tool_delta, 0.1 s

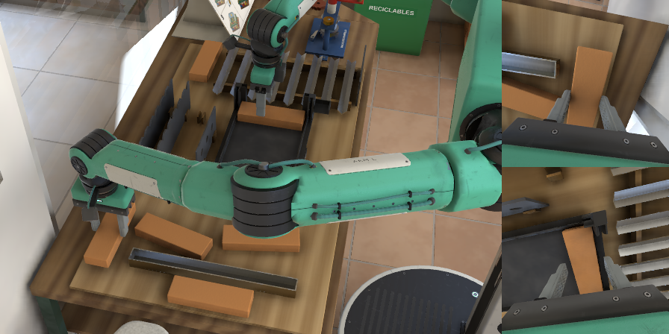R 53 1037 1266, 0 100 0, 24 0 97, 63. L -267 1062 889, 0 100 1, -97 0 23, 50. Base. Camera 1121, 1 71 71, 100 -2 0

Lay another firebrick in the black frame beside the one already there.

R514515471500501514503 L479487458499500510490 B500500500
